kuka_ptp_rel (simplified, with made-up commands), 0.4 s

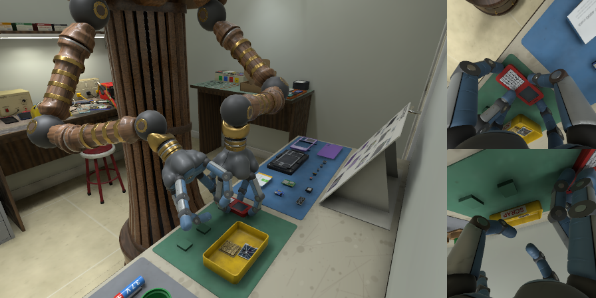R joints 60 36 -92 110 18 -56 -4, 771 -99 87, 73 31 -61, 31 64 70, 34, tips 0 -27 163, 140 -16 161, 0 27 163, -146 0 157. L joints 23 51 -79 88 50 -97 -10, 674 8 20, 0 0 -100, -38 93 0, 44, tips 0 32 179, 64 1 179, 0 -32 179, -63 0 179. Torso joints 427. Camera 1220 -337 484, -79 45 -41, 49 87 1

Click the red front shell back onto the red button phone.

R: PTP_REL {A1 2.33, A2 1.64, A3 0.27, A4 3.42, A5 2.72, A6 -2.33, A7 -0.82}
R: GRIP(34.5)
R: SET_index({index_x 2.8, index_y 17.0, index_z 1.8})
L: PTP_REL {A1 0.06, A2 0.05, A3 0.06, A4 0.06, A5 0.05, A6 -0.09, A7 -0.04}
L: GRIP(28.9)
L: SET_middle({middle_x 0.2, middle_y -1.4, middle_z 0.2})
